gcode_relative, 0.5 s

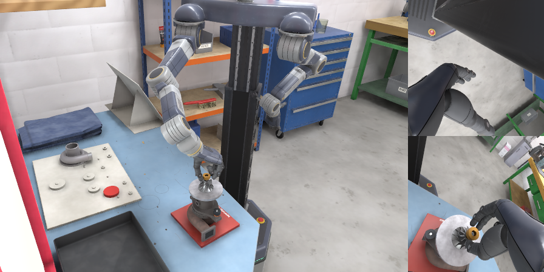R 530 24 205, 0 0 -100, -70 72 0, 28, tips 15 25 124, 24 68 125, 6 68 125, -10 40 66, -21 39 60. L -147 185 149, -91 39 -14, -2 29 96, 96, tips 15 12 123, 21 -106 124, 4 -106 125, -13 -107 122, -28 -104 102. Base. Camera 1377 268 869, -83 -25 -50, -31 95 3

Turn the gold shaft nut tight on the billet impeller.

T1 G91 G1 X0.2 Y-1.5 Z-1.1 A-0.2 B-0.2 C-32.7 S3.4
T1 M100 (thumb) 0.8 9.9 -2.7
T1 M100 (index) -0.9 -4.3 -0.9
T1 M100 (middle) 0.0 -5.0 -2.0
T1 M100 (ring) 0.0 0.5 -2.5
T1 M100 (little) 0.3 0.0 -2.6
